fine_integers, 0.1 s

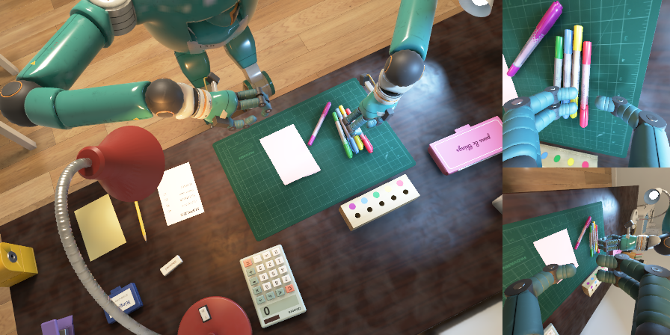R 502 -21 910, 15 73 -66, 13 65 75, 26, tips 0 -22 129, 12 21 130, -12 21 130. L 588 218 772, -2 -20 -98, 7 98 -20, 22, tips 0 20 129, 12 -19 130, -12 -19 130. Base. Camera 889 -132 1619, -37 5 -93, 41 90 -11
50192,-2085,91024,2766,27766,12501,2577,0,-2214,12920,1152,2073,13021,-1151,2073,13021,58816,21792,77174,-1083,-31138,3104,2187,0,2001,12946,1152,-1896,13038,-1151,-1896,13038,0,0,0

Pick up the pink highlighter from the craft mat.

50174,-2110,91042,2764,27764,12508,2615,0,-2204,12943,1151,2094,13024,-1151,2094,13024,59171,21821,76081,-1000,-31088,3560,2230,0,2046,12914,1152,-1834,13032,-1152,-1834,13032,-3,5,-1
